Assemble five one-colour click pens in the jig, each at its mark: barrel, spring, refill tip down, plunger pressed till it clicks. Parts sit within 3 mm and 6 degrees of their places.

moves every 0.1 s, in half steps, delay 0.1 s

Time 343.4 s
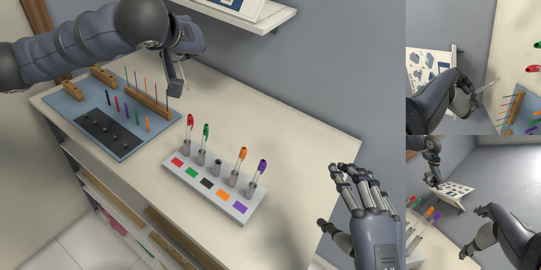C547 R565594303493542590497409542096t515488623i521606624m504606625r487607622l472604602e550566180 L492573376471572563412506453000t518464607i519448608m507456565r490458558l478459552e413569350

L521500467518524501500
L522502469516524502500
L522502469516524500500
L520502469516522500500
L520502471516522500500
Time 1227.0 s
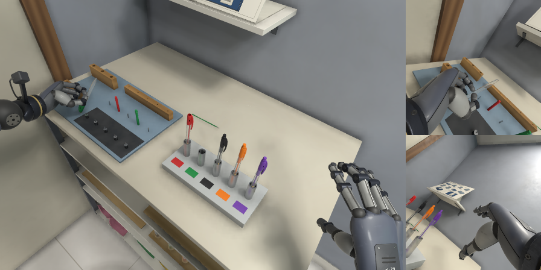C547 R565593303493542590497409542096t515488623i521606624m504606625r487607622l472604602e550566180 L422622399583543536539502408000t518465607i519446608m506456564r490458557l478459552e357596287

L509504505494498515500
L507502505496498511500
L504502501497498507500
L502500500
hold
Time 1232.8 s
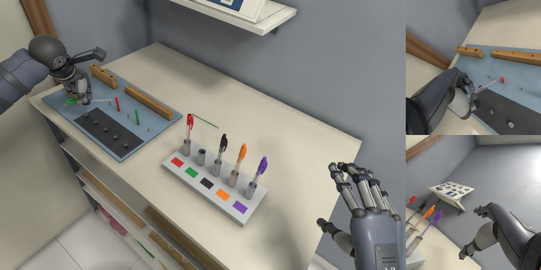C547 R565593303493542590497409542096t515488623i521606624m504606625r487607622l472604602e550566180 L422624394511599488525486404000t518464606i519445608m506456564r490458557l478459552e374596316

L501500480500522500500
L509500480500526500500e471492494
L513502480500526498500
L515502478500526498500
L517502475500528498500
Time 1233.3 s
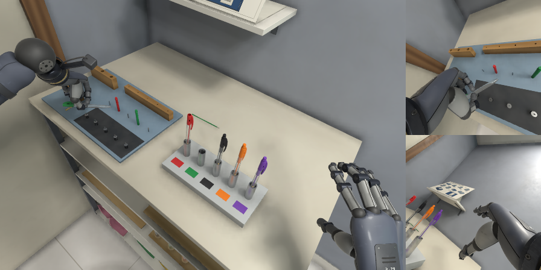C547 R565593303493542590497409542096t515488623i521606624m504606625r487607622l472604602e550566180 L423624388510599486504486401000t518464606i519445608m506456564r490458557l478459552e367595313

L517500475500528498500
L517500477500528498500
L519502477500526500500
L519502477500526500500
L519502475500528498500
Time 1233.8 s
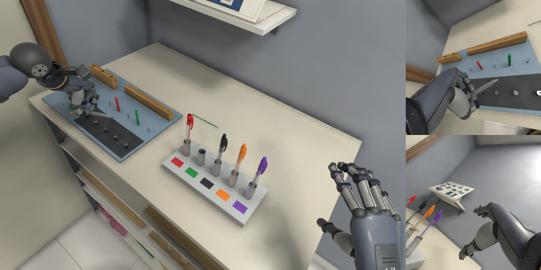C547 R565593303493542590497409542096t515488623i521606624m504606625r487607622l472604602e550566180 L428625381506599484477486404000t518464606i519445608m506456564r490458557l478459552e362593312

L522502472500528498500
L533502463500524498500
L544500453500522498500
L551502446500522500500
L555502445500520500500
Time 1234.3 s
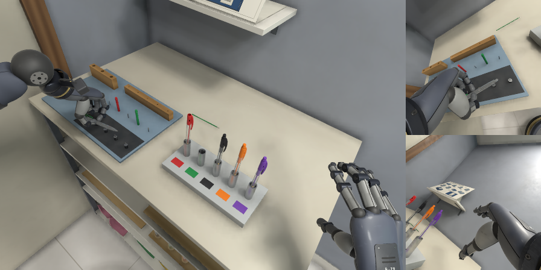C547 R565593303493542590497409542096t515488623i521606624m504606625r487607622l472604602e550566180 L438625370503599483455486412000t518464606i519445608m506456564r490458557l478459552e361593311

L557502445500518500500
L559500445500518500500
L559502445498520500500
L559504445498520500500
L559504449500514498500
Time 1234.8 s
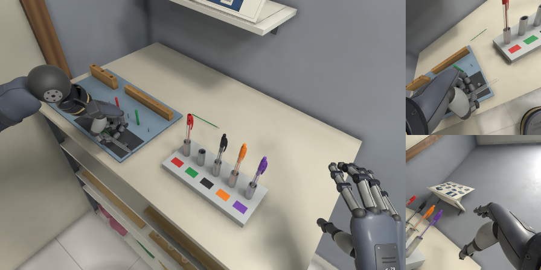C547 R565593303493542590497409542096t515488623i521606624m504606625r487607622l472604602e550566180 L451626356500598483442486420000t518464606i519445608m506456564r490458557l478459552e367596310

L559504451
L561502451500502500500
L561504451500504500500t501496498
L558508455
L551512460500502498500
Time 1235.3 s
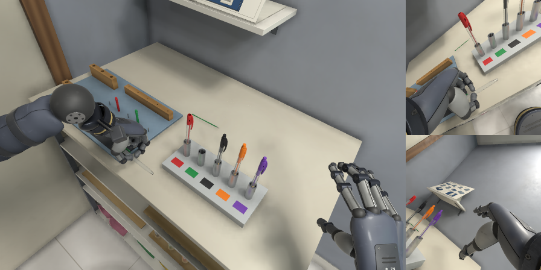C547 R565593303493542590497409542096t515488623i521606624m504606625r487607622l472604602e550566180 L468627343499599483437486424000t518464606i519445608m506456564r490458557l478459552e379601307

L534522473503502493500
L518532485507502491500
L505536493507500491500
L500532498507500491500
L498520500
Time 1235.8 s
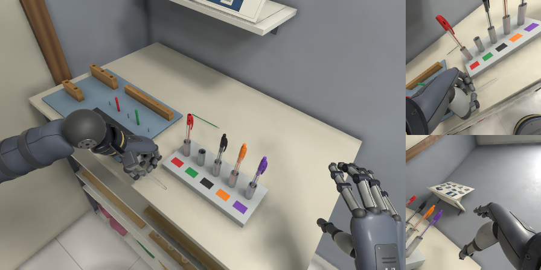C547 R565593303493542590497409542096t515488623i521606624m504606625r487607622l472604602e550566180 L474634338505599487436493424000t518464606i519445608m506456564r490458557l478459552e382603302

hold
hold
hold
L494500503501498496500
L488502504503498495500
